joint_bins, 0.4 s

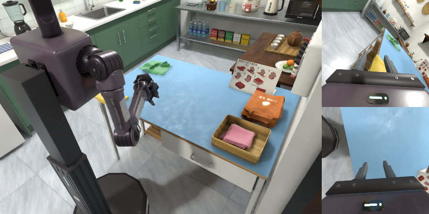R joints -12 15 -18 116 -4 -78 -63, 445 -154 936, 40 0 -91, 91 -1 40, 46. L joints -8 2 55 72 -59 -1 26, 450 448 866, 95 -9 -31, 13 -78 62, 52. Torso joints 872. Base. Camera -403 -780 1739, 64 44 -63, 53 -85 -6

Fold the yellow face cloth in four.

128 128 128 128 128 128 128 106 140 144 136 83 109 152 154 120 128 128 128 128
